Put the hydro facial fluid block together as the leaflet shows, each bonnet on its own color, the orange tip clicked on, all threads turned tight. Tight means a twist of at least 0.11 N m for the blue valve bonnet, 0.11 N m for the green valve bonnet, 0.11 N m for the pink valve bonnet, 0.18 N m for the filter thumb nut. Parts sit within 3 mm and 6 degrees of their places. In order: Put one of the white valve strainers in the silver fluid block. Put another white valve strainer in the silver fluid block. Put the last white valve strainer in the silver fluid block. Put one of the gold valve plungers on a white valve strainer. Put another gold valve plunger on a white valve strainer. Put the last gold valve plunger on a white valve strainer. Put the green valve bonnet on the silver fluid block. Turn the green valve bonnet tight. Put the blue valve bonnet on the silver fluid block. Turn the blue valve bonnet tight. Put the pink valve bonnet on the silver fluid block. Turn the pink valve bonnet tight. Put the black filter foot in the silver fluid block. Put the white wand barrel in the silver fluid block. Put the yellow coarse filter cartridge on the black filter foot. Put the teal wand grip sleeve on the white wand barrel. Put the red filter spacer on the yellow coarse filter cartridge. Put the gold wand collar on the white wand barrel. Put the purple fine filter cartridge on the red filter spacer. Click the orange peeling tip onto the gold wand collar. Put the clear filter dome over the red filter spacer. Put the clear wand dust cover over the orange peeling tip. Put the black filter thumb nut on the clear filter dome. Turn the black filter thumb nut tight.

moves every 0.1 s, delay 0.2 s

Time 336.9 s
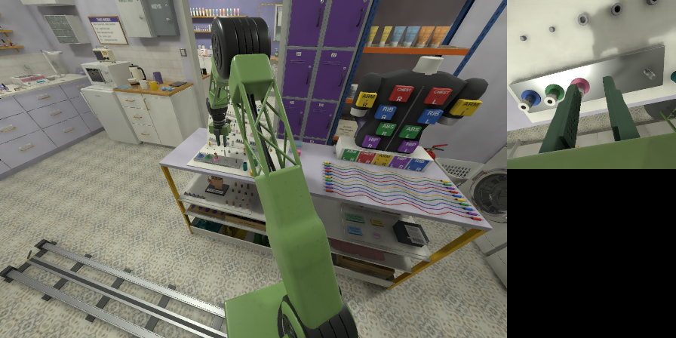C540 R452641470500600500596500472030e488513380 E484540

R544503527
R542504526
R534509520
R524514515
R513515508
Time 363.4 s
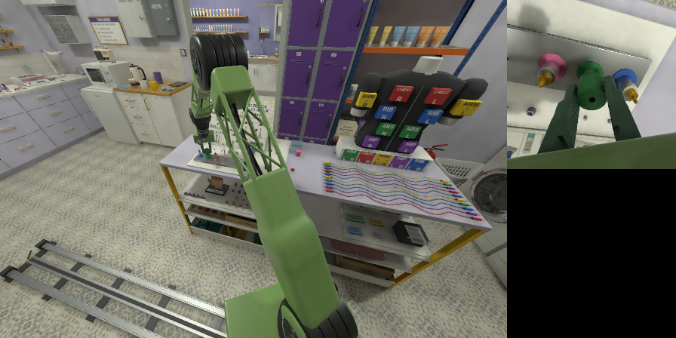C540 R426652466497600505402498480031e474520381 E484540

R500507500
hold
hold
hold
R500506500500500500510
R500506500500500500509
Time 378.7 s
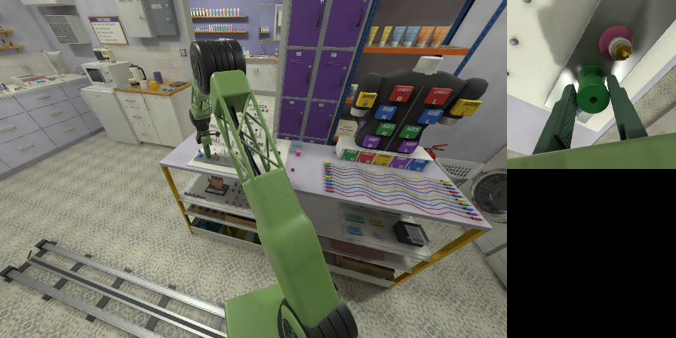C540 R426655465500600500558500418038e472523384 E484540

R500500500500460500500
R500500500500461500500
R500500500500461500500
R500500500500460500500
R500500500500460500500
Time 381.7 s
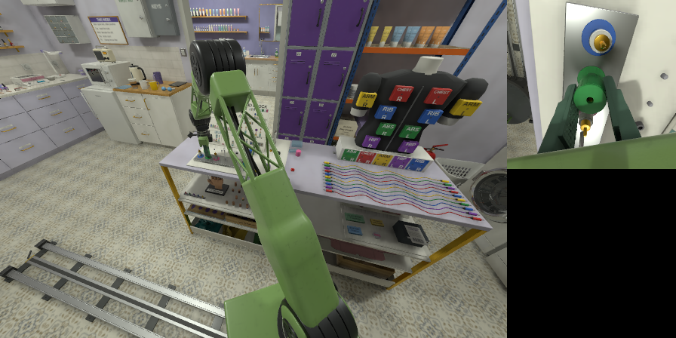C540 R426655466500600500495500600031e472523384 E484540

R500500500500539501500
R500500500500539500500
R500501500500540500500
R500500500500540500500
R500500500500539500500
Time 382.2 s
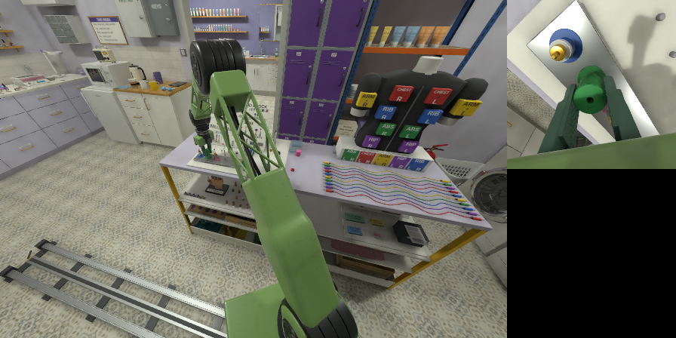C540 R426655466500600500566500575031e472523384 E484540

R500501500500539500500
R500501500500540500500
R500501500500540500500
R500501500500539501500
R500501500500539501500
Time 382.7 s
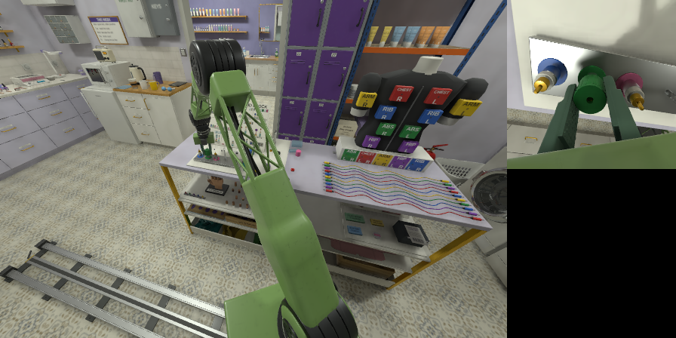C540 R426655466500600500600500509031e472523384 E484540

R500501500500540500500
R500501500500540500500
R500501500500539500500
R500501500500539500500
R500501500500540500500
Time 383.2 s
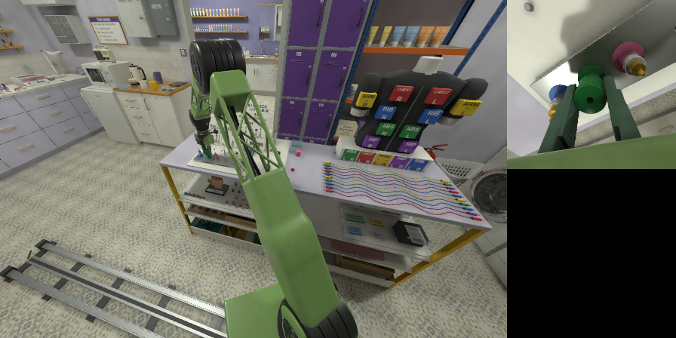C540 R426655466500600500578500437031e472523384 E484540

R500501500500540501500
R500501500500539501500
R500501499500539500500
R500501500500540500500
R500501500500540500500
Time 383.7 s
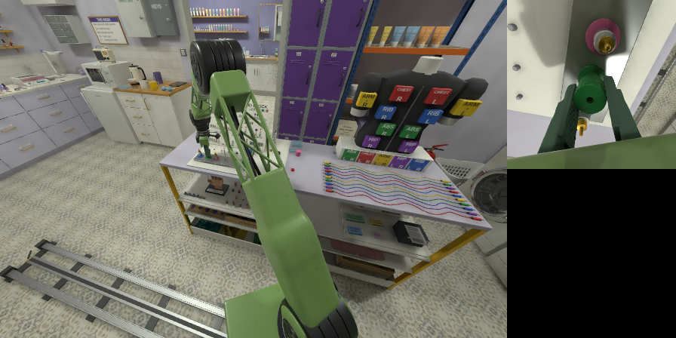C540 R426655466500600500513500401031e472523384 E484540

R500501500500539500500
R499501500500539501500
R499501500500540501500
R500501500500529500500
R500501500500512500500
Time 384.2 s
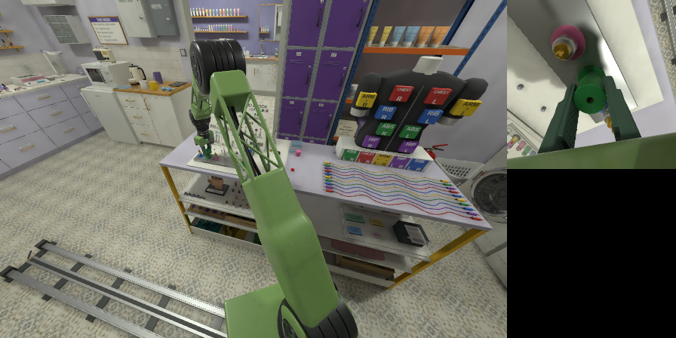C540 R426655466500600500441500419031e472523384 E484540

R500501500500503500500
hold
R499501500500499500510
R500501500500499500507
hold
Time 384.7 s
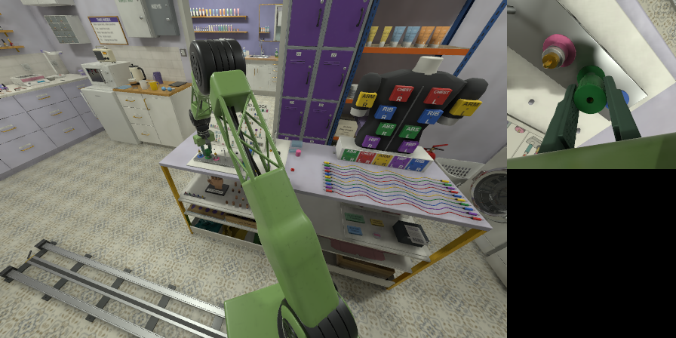C540 R426655466500600500426500432032e472523384 E484540

R500500500500489500500
R499500500500473500500
R500500500500463500500
R500500500500460500500
R500500500500460500500
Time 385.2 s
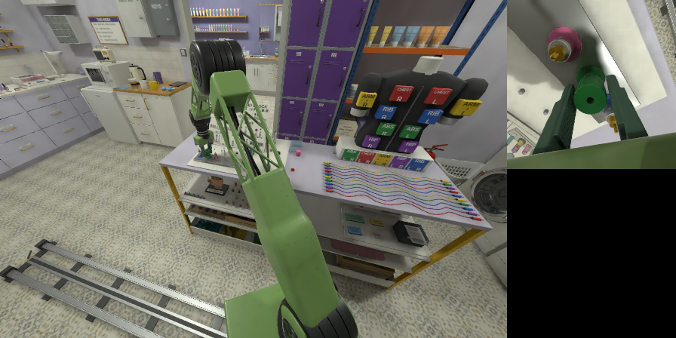C540 R426655466500600500448500415038e472523384 E484540

R500500500500461500500
R500500500500461500500
R500500500500461499500
R500500500500460499500
R500500500500460500500
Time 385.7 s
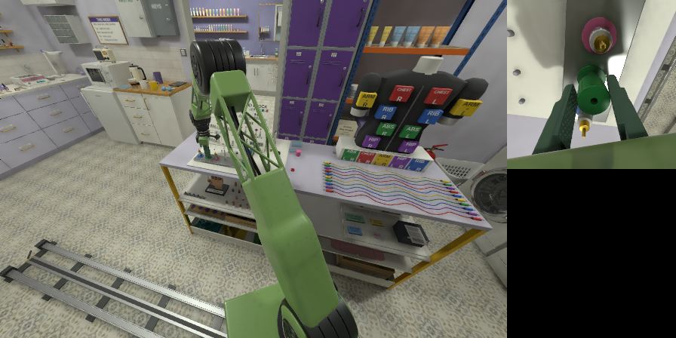C540 R426655466500600500521500402038e472523384 E484540

R500500500500461500500
R500500500500461500500
R500500500500460500500
R500500500500460500500
R500500500500461500500
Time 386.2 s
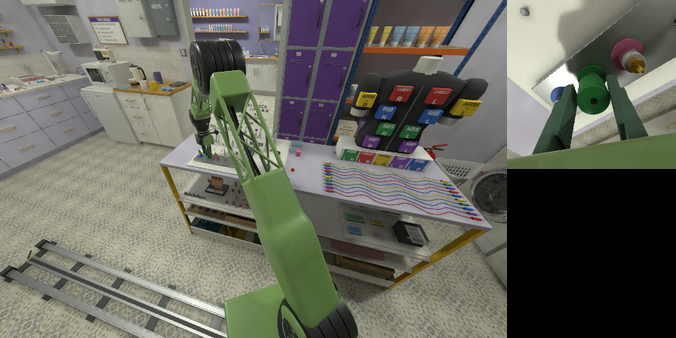C540 R426655466500600500583500444038e472523384 E484540

R500500500500461500500
R500500500500460500500
R500500500500460500500
R500500500500461500500
R500500500500461499500
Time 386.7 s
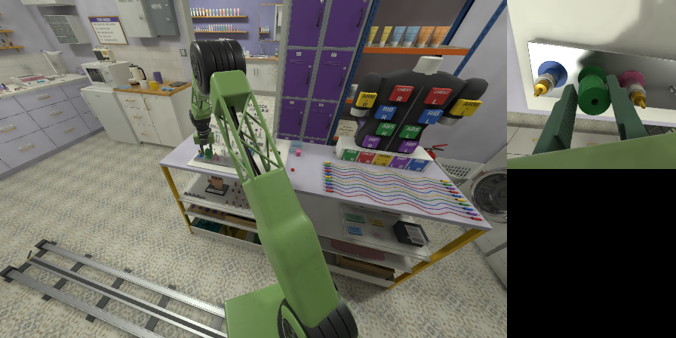C540 R426655466500600500598500518038e472523384 E484540

R500500500500460499500
R500501500500460500500
R500500500500461500500
R500500500500461500500
R500500500500460500500
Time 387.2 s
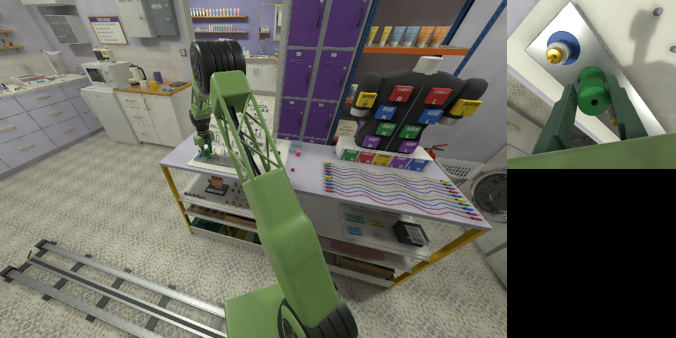C540 R426655466500600500559500581038e472523384 E484540

R500500500500460500500
R500500500500461500500
R500500500500461500500
R500500500500460500500
R500500500500460500500
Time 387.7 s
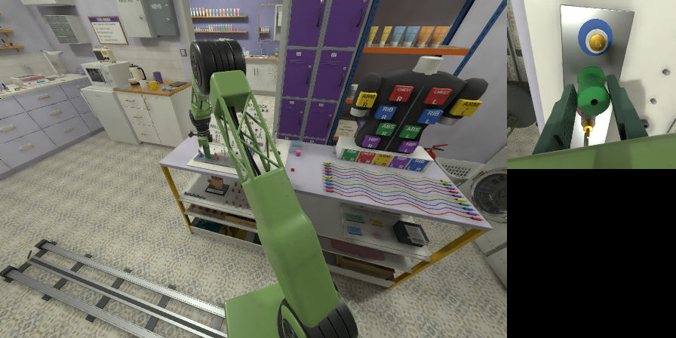C540 R426655466500600500487500599038e472523384 E484540

R500500500500462500486
R500500500501475500500
R500500500501490500500
hold
R500500500500501500500
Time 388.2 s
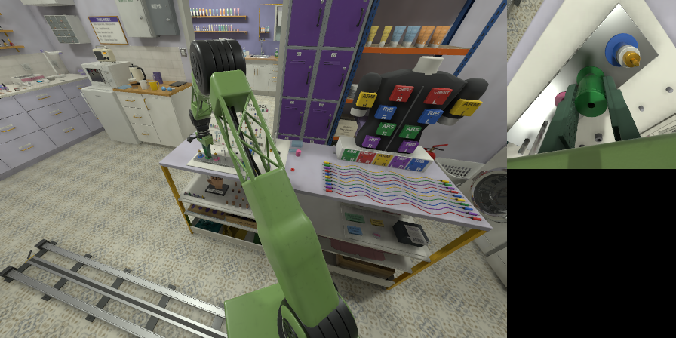C540 R426655466500600500432500574031e472523384 E484540

R500500500500514500500
R500500500500530500500
R500500500500538500500
R500500500500539500500
R500500500499539500500
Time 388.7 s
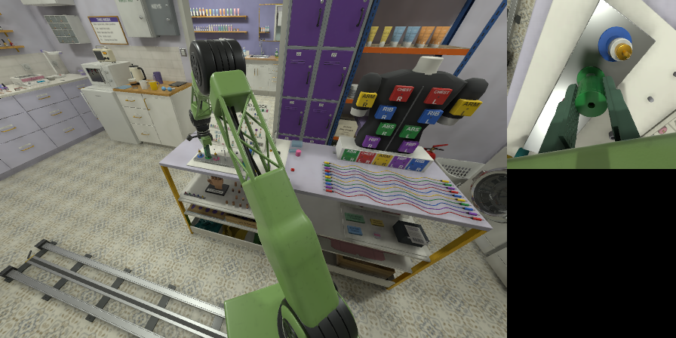C540 R426655466500600501457500590030e472523384 E484540

R500500500499539501500
R500500500500539500500
R500500500500539500500
R499501500500539500500
R500500500500539500500
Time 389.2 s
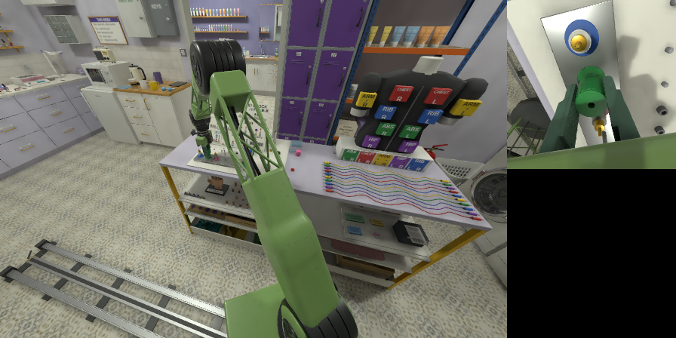C540 R426655466500600500530500595030e472523384 E484540

R500500500500539500500
R500500500500539500500
R500500500500539500500
R500500500500539500500
R500500500500539501500
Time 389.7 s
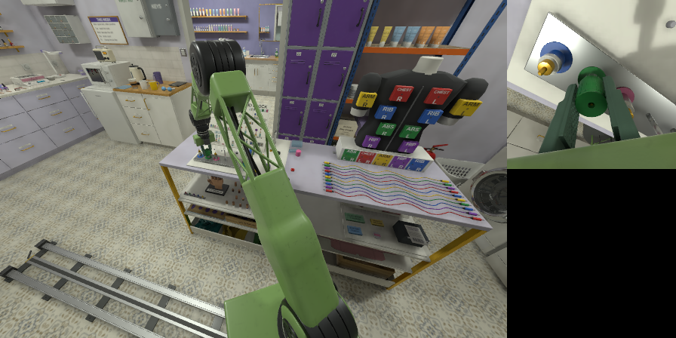C540 R426655466500600500587500549030e472523384 E484540

R500500500500539501500
R500500500500539500500
R500500500500539500500
R500500500500539500500
R500500500500539500500
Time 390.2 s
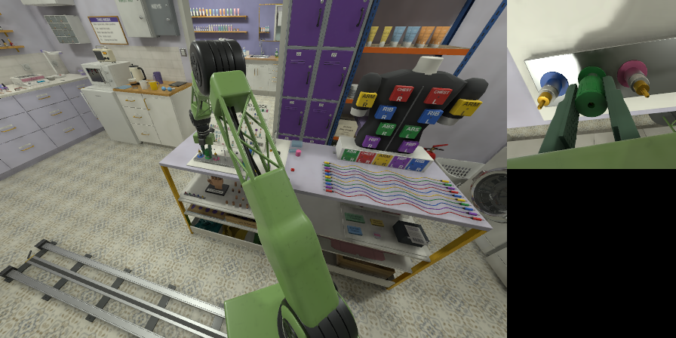C540 R426655466500600500597500475030e472523384 E484540

R500501500500539500500
R500500500500539500500
R500500500500539500500
R500500500500539500500
R500500500500539500500
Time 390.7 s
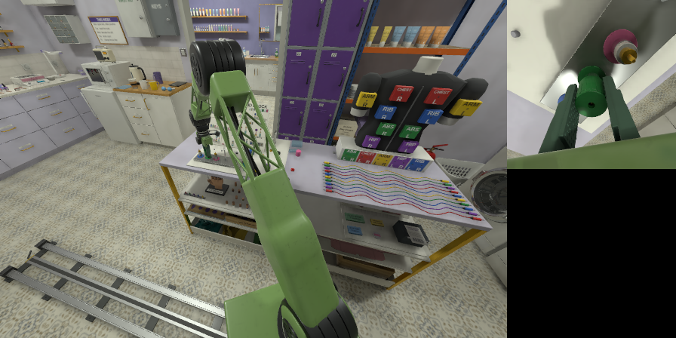C540 R426655466500600500554500416030e472523384 E484540

R500500500500539501500
R500500500500539501500
R500500499500538500500
R500500500500532500500
R500500500500524500500
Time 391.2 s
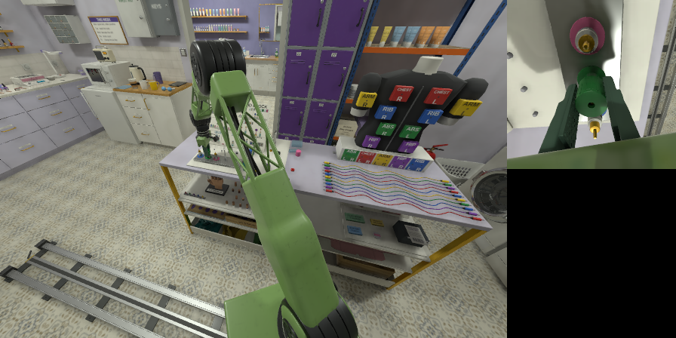C540 R426655466500600500481500402030e472523384 E484540

R500500500500514500500
R499500500500505500500
R500500500
hold
R500500500500501500500
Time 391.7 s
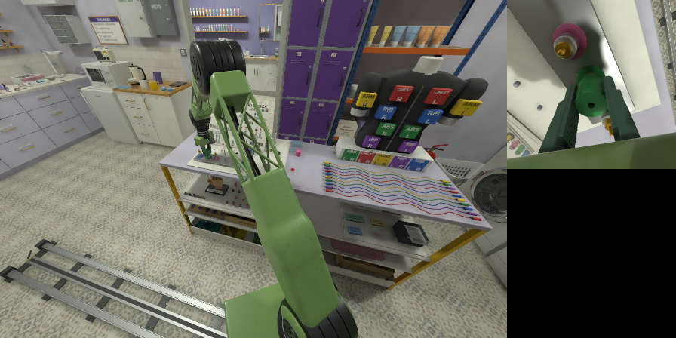C540 R426655466500600500452500412030e472523384 E484540

R500500500500507500500
R500500500500514500500
R500500500500512500500
R500500500500505500500
hold
hold
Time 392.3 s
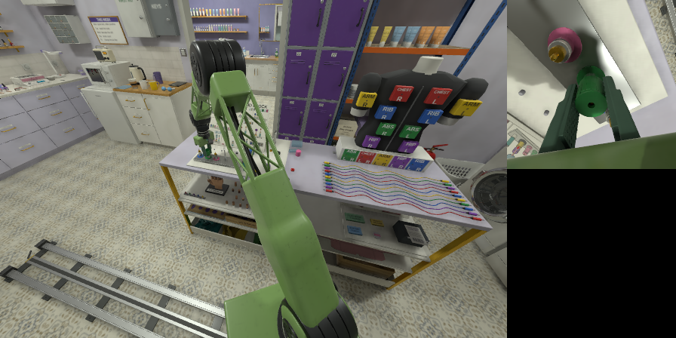C540 R426655466500600500440500420030e472523384 E484540

R500500500500509500500
R500500500500516500500
R500500500500511500500
hold
hold
